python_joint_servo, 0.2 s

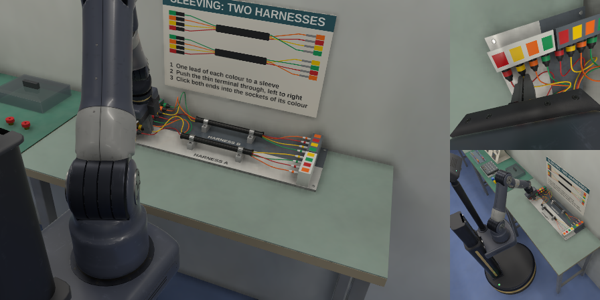R joints -29 40 94 -11 33 122, 496 220 42, 26 2 -96, 96 10 26, 1. Torso joints 456. Base. Camera -380 -430 691, 76 34 -55, 44 -89 6
arm.servo_j([-0.514, 0.693, 1.634, -0.197, 0.578, 2.137])
arm.gripper.move(0.001)
torso.move(0.456)
base.move(0.000, 0.000, 0.000)

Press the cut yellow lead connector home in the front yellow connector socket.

arm.servo_j([-0.513, 0.692, 1.636, -0.197, 0.579, 2.135])
arm.gripper.move(0.012)
